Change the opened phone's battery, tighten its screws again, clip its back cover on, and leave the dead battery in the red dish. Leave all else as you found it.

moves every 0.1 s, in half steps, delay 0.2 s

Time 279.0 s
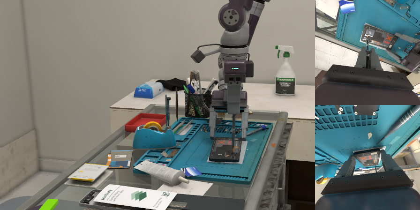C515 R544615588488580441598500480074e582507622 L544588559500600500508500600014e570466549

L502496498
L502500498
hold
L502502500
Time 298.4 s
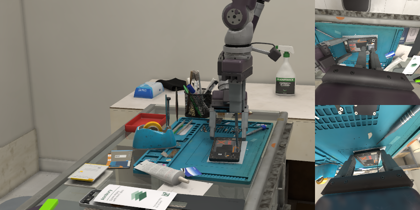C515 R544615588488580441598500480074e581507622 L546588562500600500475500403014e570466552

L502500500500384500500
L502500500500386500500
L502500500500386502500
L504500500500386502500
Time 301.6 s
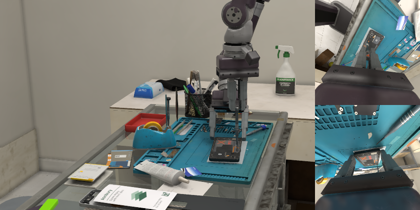C515 R544615588488580441598500480074e581507622 L546587562501600500401501514014e571465552

L504498500500616500500
L502498500500616500500
L502498500500614500500
L502498498500614500500
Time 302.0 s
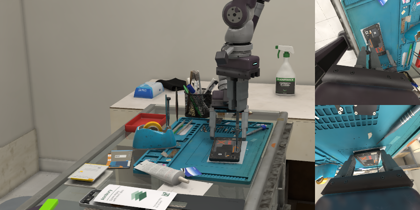C515 R544615588488580441598500480074e581507622 L547587562500600500444500583014e571465552

L504498498500606500500
L504500500502568502500
L502500500502528502500
L502500500500506500500
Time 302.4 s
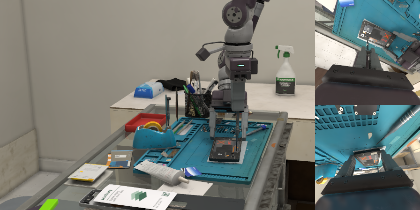C515 R544615588488580441598500480074e581507622 L547587562500600500511500599014e571465552

hold
hold
hold
L506500503
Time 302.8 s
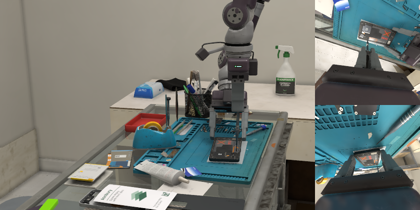C515 R544615588488580441598500480074e581507622 L547587562500600500514500599014e571465552

L508502503
L506502503
L504502500
L504502500
hold
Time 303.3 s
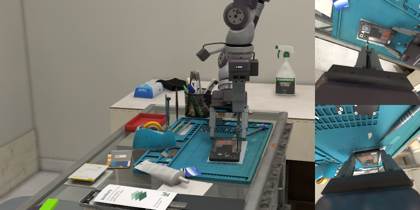C515 R544615588488580441598500480074e581507622 L547588562500600500514500599014e571466552

hold
L502498500
L502496500
L502494500
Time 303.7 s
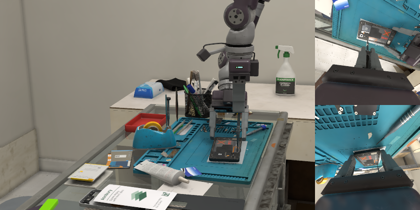C515 R544615588488580441598500480074e581507622 L547588562500600500514500599014e571466552

L502496498
hold
L504500500
L504502500
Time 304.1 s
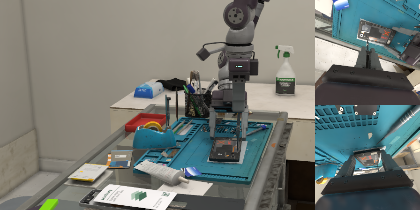C515 R544615588488580441598500480074e581507622 L547587562500600500514500599014e571465552

L502504500
hold
hold
hold
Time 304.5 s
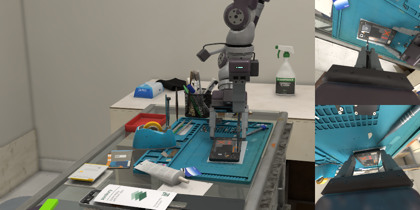C515 R544615588488580441598500480074e581507622 L547588562501600500514500599014e571466552

L502500500500492500500
L502500500500454500500
L502500502500412500500
L500500502500390500500
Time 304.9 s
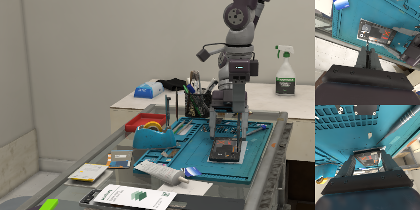C515 R544615588488580441598500480074e581507622 L547588562501600500508500600014e571466552

L500500502500384500500
L500500500500384500500
L500500500500384500500
L498500500498384500500
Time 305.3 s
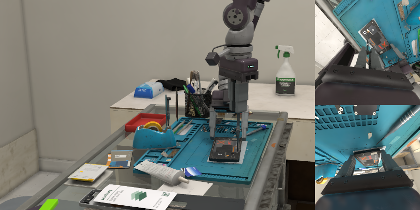C515 R544615588488580441598500480074e581507622 L547588563501600501435500576014e570466552

L498500500498384500500
L500500498500384500500
L500500498500384500500
L500500498500384500500
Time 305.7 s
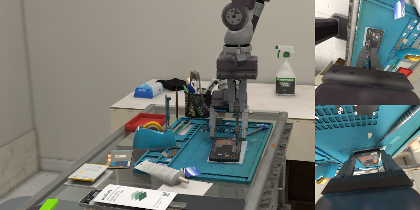C515 R544615588488580441598500480074e581507622 L546588563501600500400501504014e570466552

L500500498500384500500
L502500496500384500500
L502500496500384500500
L502500496498386500500
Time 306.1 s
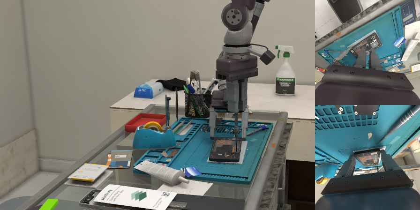C515 R544615588488580441598500480074e581507622 L546588562500600501431501428014e570466552

L504500498498384500500
L504498500500384500500
L504498500502386500500
L504498498502386500500
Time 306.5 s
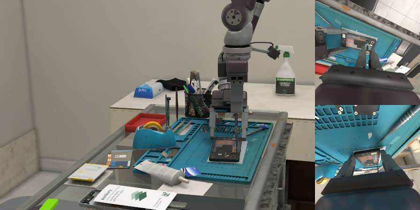C515 R544615588488580441598500480074e581507622 L546588562500600500507500400014e570466552

L504498498500386500500
L504498500500386500500
L504498502500386500500
L504498500500384500500
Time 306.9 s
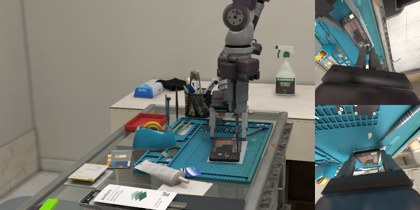C515 R544615588488580441598500480074e581507622 L547588562500600500578500437014e570466552

L504498500500384500500
L504498500500384500500
L502498502500394500500
L502494502500432500500
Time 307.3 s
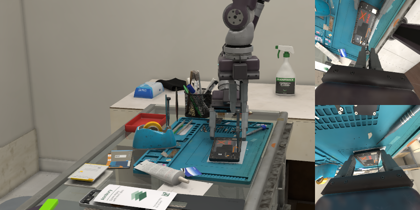C515 R544615588488580441598500480074e581507622 L547588562500600500599500517014e570465552

L502490500500482502500
L502492500500542502500
L504496498500588500500
L502498498500610500500
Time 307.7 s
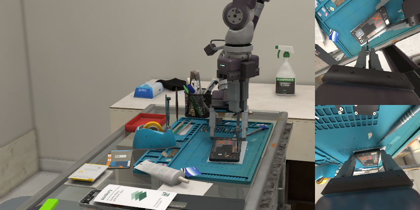C515 R544615588488580441598500480074e581507622 L547587562500600500587500549014e571465552

L500498500500614500500
L500500500500614500500
L502500500500614500500
L502498500500614500500
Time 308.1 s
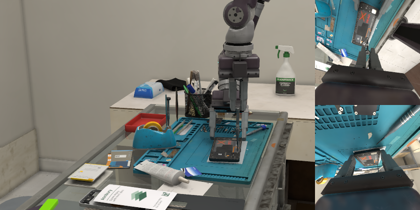C515 R544615588488580441598500480074e581507622 L547587562500600500596500474014e570465552

L502496500500614500500
L500498500500614500500
L500498502500614502500
L502498502500614502500
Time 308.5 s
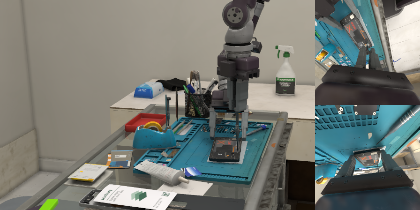C515 R544615588488580441598500480074e581507622 L547587562501600501546500411014e570465552

L502498502500616500500
L502498502498616500500
L502498500500614502500
L504498500500614502500
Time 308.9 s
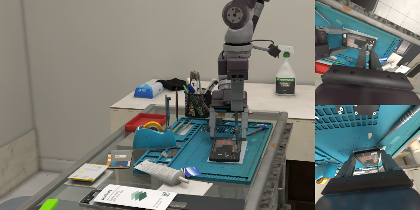C515 R544615588488580441598500480074e581507622 L546587562501600501465501406014e570465552

L504500500500616500500
L504500502498616500500
L504498502500614502500
L504498500500614502500
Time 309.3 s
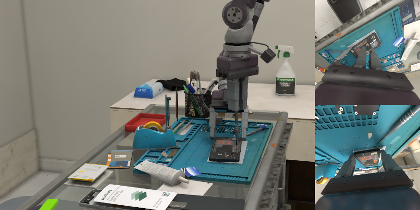C515 R544615588488580441598500480074e581507622 L546587562501600500404501473014e570465552

L504498500500616500500
L504498500500616500500
L504498500500614500500
L504498498500614502500
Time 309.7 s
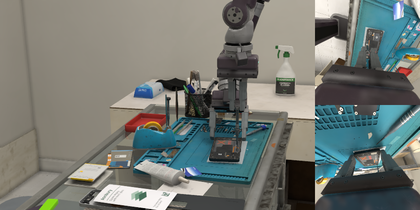C515 R544615588488580441598500480074e581507622 L547587562501600500410500544014e571465552

L504498500500614502500
L504498500500616500500
L502498500500608500500
L502498498500568500500
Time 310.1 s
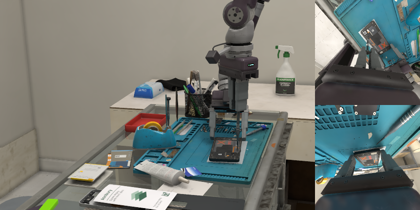C515 R544615588488580441598500480074e581507622 L547587562500600500472500596014e571465552

L502500498500526500500
hold
hold
L502498500500502502500
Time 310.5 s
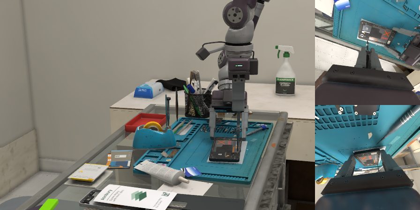C515 R544615588488580441598500480074e581507622 L547587562501600500513500599014e571465552

hold
L504498500500500500500
hold
hold
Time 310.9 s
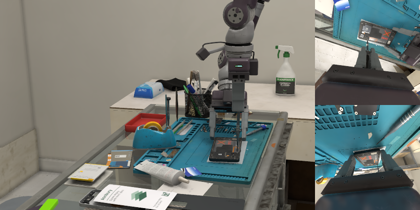C515 R544615588488580441598500480074e581507622 L547587562500600500514500599014e571465552

L502500502
L502502504
hold
L504502500
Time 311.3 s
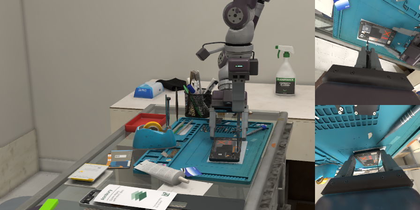C515 R544615588488580441598500480074e581507622 L547587562500600500513500599014e571465552

hold
hold
L502500500
L502502500500492500500
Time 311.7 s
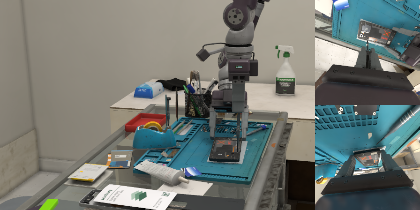C515 R544615588488580441598500480074e581507622 L547588562500600500513500599014e571466552

L502500500500454500500
L502500500500412500500
L502502500500390500500
L502500500500386500500
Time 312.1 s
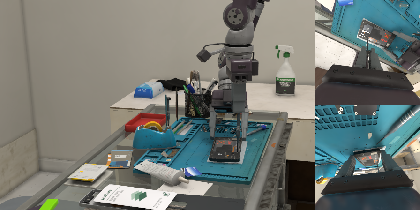C515 R544615588488580441598500480074e581507622 L547588563500600500482500598014e570466552

L502500500500384500500
L502502500500384500500
L502500500500386498500
L502500500500384498500
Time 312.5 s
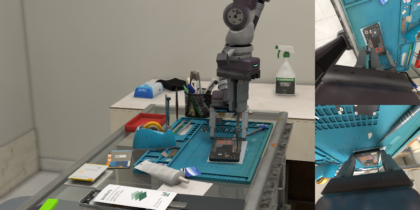C515 R544615588488580441598500480074e581507622 L547588563500600500415500552014e570466552

L502502500500384498500
L504502500500386500500
L504500500500386500500
L504500500500384498500
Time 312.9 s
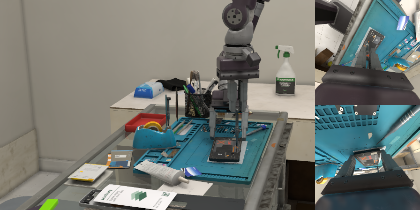C515 R544615588488580441598500480074e581507622 L547588563500600500404500472014e570466553

L502502500502384498500
L502502498502386498500
L502500498500386500500
L504500498500384500500
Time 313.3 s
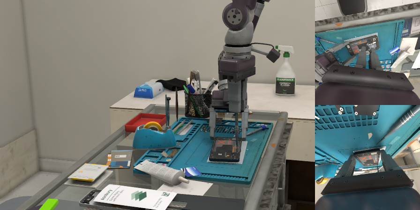C515 R544615588488580441598500480074e581507622 L547588563500600500456500410014e570466552

L504500500500384498500
L504500500500386498500
L502502500500386500500
L502502500502386500500
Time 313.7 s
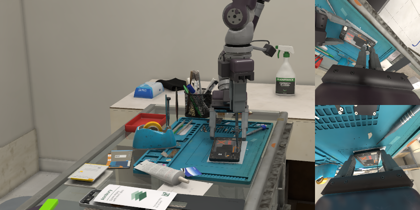C515 R544615588488580441598500480074e581507622 L547588562500600500538500407014e570466553

L504500500502386500500
L504500500500386500500
L502500500500384500500
L502500500500384500500
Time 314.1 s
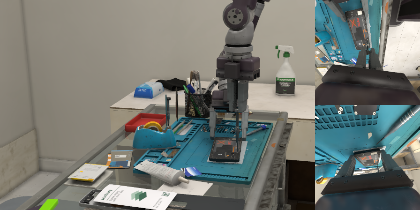C515 R544615588488580441598500480074e581507622 L547588562500600500594500465014e570465552

L504500500500384500500
L504500500500392500500
L504496500500432500500
L504492500500482498500
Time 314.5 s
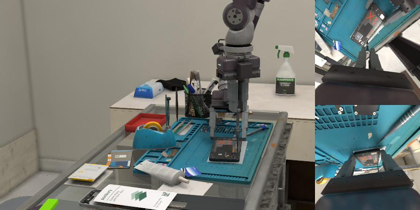C515 R544615588488580441598500480074e581507622 L547588562500600500589500545014e570465553

L502490500500542500500
L500494500500588500500
L502498500500612500500
L502498500500614500500
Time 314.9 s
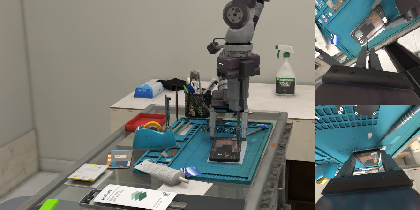C515 R544615588488580441598500480074e581507622 L547587562500600500597500526014e571465552

L502498500500614500500
L502498500500616500500
L502498500500616500500
L502498500500616500500
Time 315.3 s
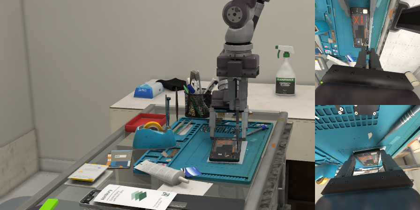C515 R544615588488580441598500480074e581507622 L547587562500600500584500446014e571465552

L502498500500614500500
L502500502500614500500
L502498502500614500500
L502498500500614500500
